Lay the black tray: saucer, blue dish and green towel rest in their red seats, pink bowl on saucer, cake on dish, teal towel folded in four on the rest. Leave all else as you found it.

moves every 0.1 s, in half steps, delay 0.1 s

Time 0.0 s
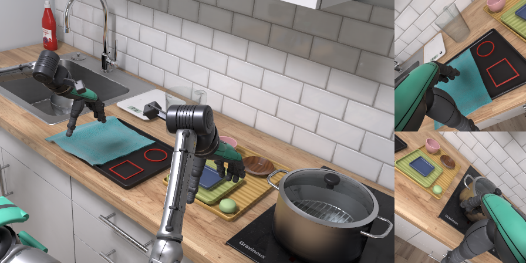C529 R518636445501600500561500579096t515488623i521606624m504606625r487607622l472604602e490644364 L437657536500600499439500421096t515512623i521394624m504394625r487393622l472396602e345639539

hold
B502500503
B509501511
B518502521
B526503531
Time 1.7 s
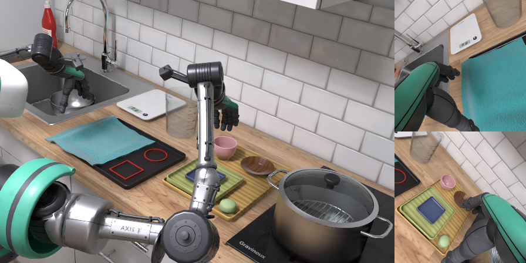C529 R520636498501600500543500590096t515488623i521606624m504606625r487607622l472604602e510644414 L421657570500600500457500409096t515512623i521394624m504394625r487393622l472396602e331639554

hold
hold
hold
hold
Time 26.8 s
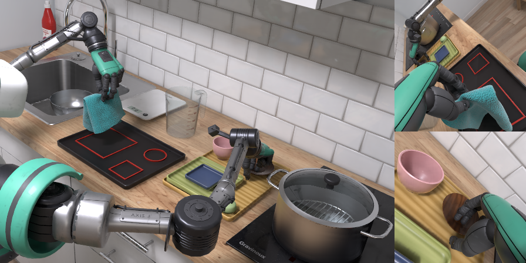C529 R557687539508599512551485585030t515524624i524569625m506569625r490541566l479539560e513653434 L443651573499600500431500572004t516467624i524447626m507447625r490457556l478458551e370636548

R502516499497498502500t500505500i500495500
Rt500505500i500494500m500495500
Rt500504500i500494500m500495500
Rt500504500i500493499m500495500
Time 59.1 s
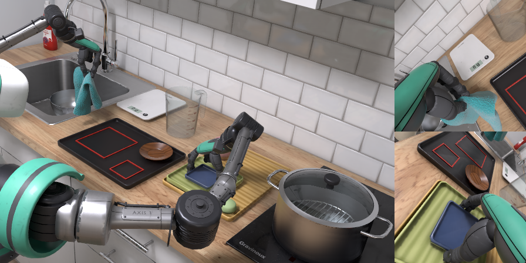C529 R523683526501600500421501562084t515499625i524598625m506598625r490541558l479540553e513654439 L426647605500600500429500430002t509466624i523451625m505446625r490457556l478458551e340635554

R463460506497502499500e500484500
R425474510r500501498l500501498e501488494
R400490513494502499500e501494494
R392496516493500500500
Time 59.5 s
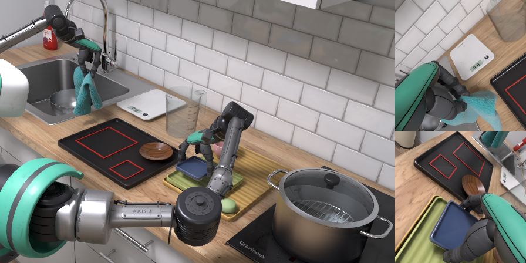C529 R510678528502600498422503562084t515499625i523598625m506598625r490542557l478541551e513651439 L426647605500600500429500430002t509466624i523451625m505446625r490457556l478458551e340635554

R389498515493500500500
R389496515493502500500r499501499
R391498514493502500500
R391498514494502502500
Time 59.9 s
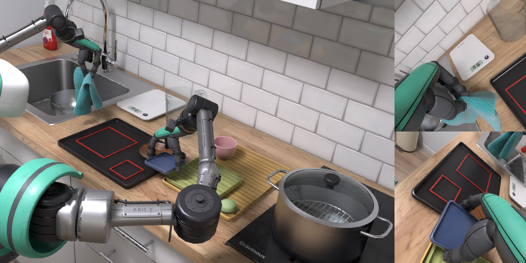C529 R488678531502600492423507563084t515499625i523598625m506598625r490542556l478541551e513652443 L426647605500600500428500430002t509466624i523451625m505446625r490457556l478458551e340635554

R394498514496500501500e495494535
R401500514496500501500e493492539
R423508511496502501500e494496531
R448516506
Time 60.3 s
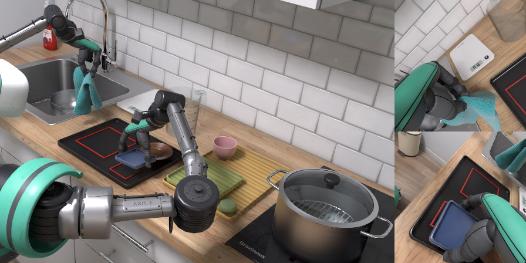C529 R469679534502599489423509563084t515499625i523598625m506598625r489543556l478541551e512651450 L426647605500600500428500430002t509466624i523451625m505446625r490457556l478458551e340635554

R475514502
R493504500500500500500
hold
hold
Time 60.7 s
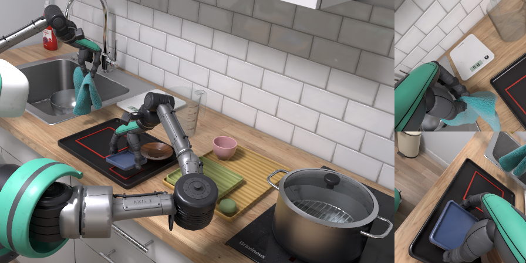C529 R466681534502599488423509563084t515499625i523598625m506598625r489543556l478541551e512651451 L426647605500600500428500430002t509466624i523451625m505446625r490457556l478458551e340635554

hold
hold
R499516503499498498500
R498530504
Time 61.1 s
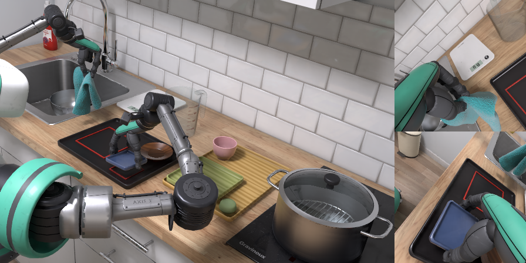C529 R466682534502599488423510563084t515499625i523598625m506598625r489543556l478541551e512652451 L426647605500600500429500430002t509466624i523451625m505446625r490457556l478458551e340635554

R497528509499498498500
R499514513
R500504510502500499500
R499502506504500499500
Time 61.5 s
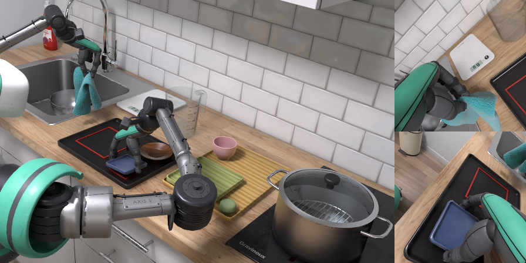C529 R466686536503599487423511562084t515498625i523598625m506598625r489543556l478541551e511653453 L426647605500600500429500430002t509466624i523451625m505446625r490457556l478458551e340635554

R498500501506500498500
R499500498506500501500
R501502497506500501500
R501502497506500501500
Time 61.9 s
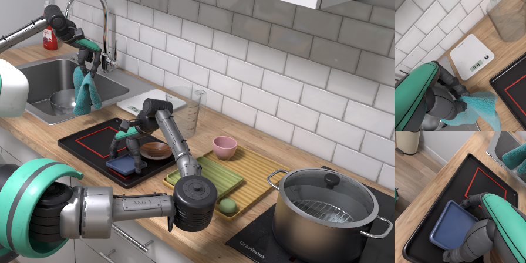C529 R465687536503600491423508563084t516498625i523598625m506598625r489543556l478541551e512654451 L426647605500600500429500430002t509466624i523451625m505446625r490457556l478458551e340635554

R501500497506500501500
R501500497506500501500
R501500497504500499500
R499500498504500499500
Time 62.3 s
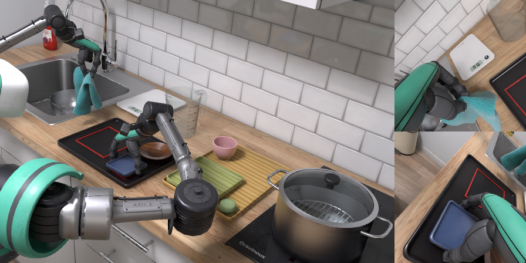C529 R466687536503600495423506563084t515498625i523598625m506598625r489543556l478541551e512654449 L426647605500600500429500430002t509466624i523451625m505446625r490457556l478458551e340635554

R499500498506500501500
R499502496506500501500
R499502496506500501500
Rt500507501i500495501
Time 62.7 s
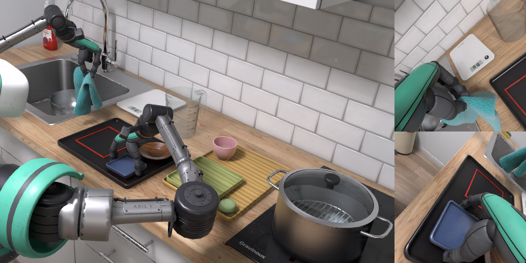C529 R465688536503600499423503563084t515498625i523598625m506598625r489543556l478541551e512655447 L426647605500600500429500430002t509466624i523451625m505446625r490457556l478458551e340635554

R499500498503500501500t500502500i500499500m500499500
Rt500499500i500501500m500501500
Rt500499500i500502500m500502500
Rt500498500i500502500m500502500
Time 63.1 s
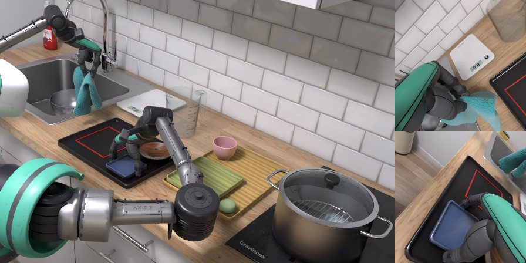C529 R465688536502600500423502563088t515497624i524599625m506599625r489543556l478541551e512655446 L426647605500600500429500430002t509466624i523451625m505446625r490457556l478458551e340635554

Rt500498500i500502500m500503500
Rt500496500i500503500m500504500
Rt500496500i500502500m500503500r500498503l500499501
Rt500497500r500498506l501498505
Rr500499504l500499504
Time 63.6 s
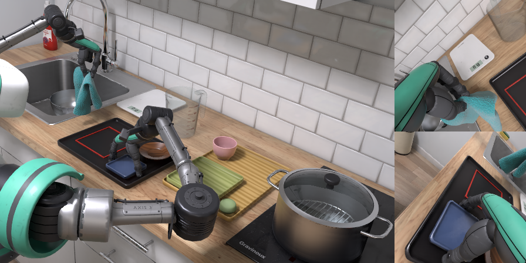C529 R465688536502600500423502563096t515492624i524603625m506603625r490541557l478541551e512655446 L426647605500600500429500430002t509466624i523451625m505446625r490457556l478458551e340635554

Rr500501505l500500505
Rr500500505l501499504
Rl501499504
hold
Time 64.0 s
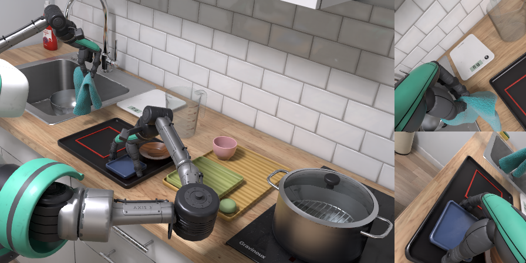C529 R465688536502600500423502563096t515491624i524602625m506603625r490541564l479539558e512655446 L426647605500600500429500430002t509466624i523451625m505446625r490457556l478458551e340635554

Rr500500501
Rr500500501
R502488499
R503468498
R517450496
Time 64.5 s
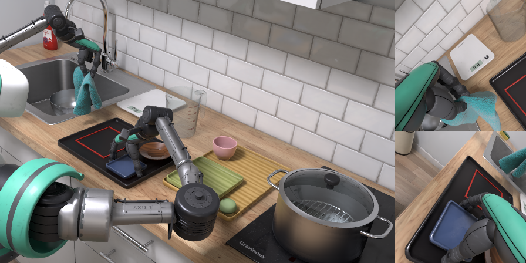C529 R466686536502600500423502563096t515491624i524602625m506603625r490541566l479539559e512654446 L426647605500600500429500430002t509466624i523451625m505446625r490457556l478458551e340635554

R540446487501500502500
R567456478502500503500t500506500i500494500m500494500e505488465
R590476472505500507500t500511500i500489500m500489500e506492448
R602492469505500507500t500512500i500488500m500488500e503496444
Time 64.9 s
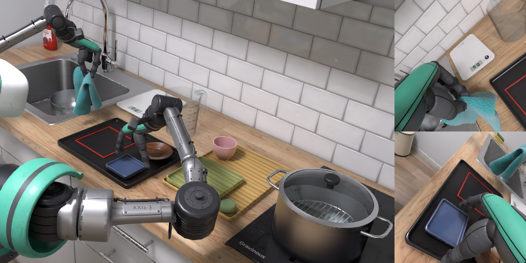C529 R477677532500600502422499563085t515497625i524596626m506598625r490541566l479539559e513652440 L426647605500600500428500430002t509466624i523451625m505446625r490457556l478458551e340635554

R606498467505500507500t500511500i500489500m500488500
R604498468503500505500t500512500i500489500m500488500
R604498468503500505500t500513500i500489500m500488500
R605498469503500505500t500511500i500489500m500488500
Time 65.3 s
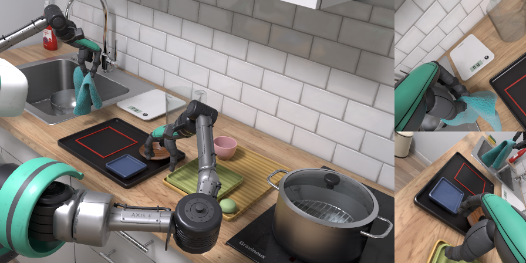C529 R496676526496600505423494563060t515509625i524584626m506585625r490541566l479539559e513652431 L426647605500600500429500430002t509466624i523451625m505446625r490457556l478458551e340635554

R604498468505498507500t500510500i500488500m500488500
R604498468505498507500t500509500i500488500m500488500
R602498469503500505500t500509500i500494500m500493500
R601498470503500505500t500505500i500494500m500495500
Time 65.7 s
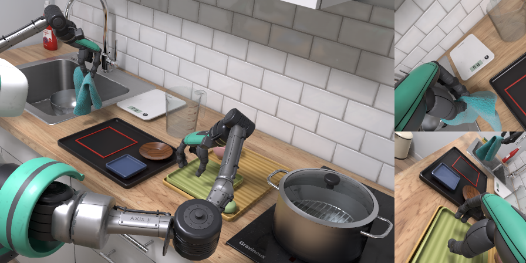C529 R517676520491599508422488562033t515522625i524570626m506570625r490541566l479539559e513653430 L426647605500600500429500430002t509466624i523451625m505446625r490457556l478458551e340635554

R596498471503500505500t500504500m500497500e502494521
R582498475502500503500t500501500i500498500m500499500
R561498483501500502500t500506499i500497499m500497499r500500499l500500499
R535498491t500502500i500499500m500499500r500499500l500500501
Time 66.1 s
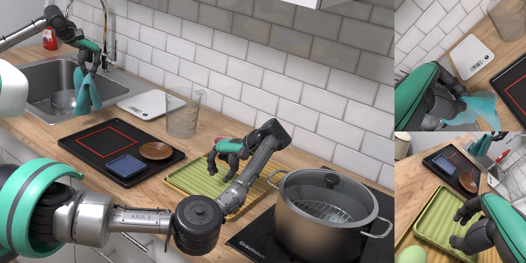C529 R535676514487599511423483562025t515526625i524566626m506566625r490541566l479539559e513652434 L426647605500600500429500430002t509466624i523451625m505446625r490457556l478458551e340635554

R515498494502500499500
Ri500501500r500500501
hold
Rl501500500
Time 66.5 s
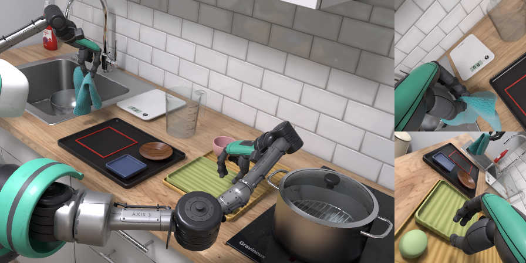C529 R538675513487599512423483561022t515528625i524565625m506565625r490540566l478539560e513652435 L426647605500600500429500430002t509466624i523451625m505446625r490457556l478458551e340635554

hold
hold
R498512501
R498532501
R498544501
